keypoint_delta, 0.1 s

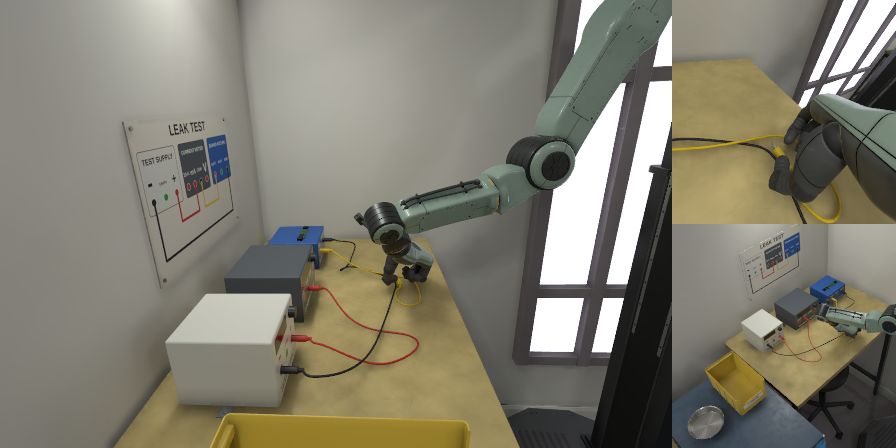R 147 443 836, -17 94 30, 88 0 48, 10, tips 22 35 128, 23 77 130, 8 52 89, -13 48 79. Camera 457, -2 32 95, 100 5 0

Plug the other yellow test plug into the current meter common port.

R497509502506500504499500498t500502500i500497500m500500499r500500499
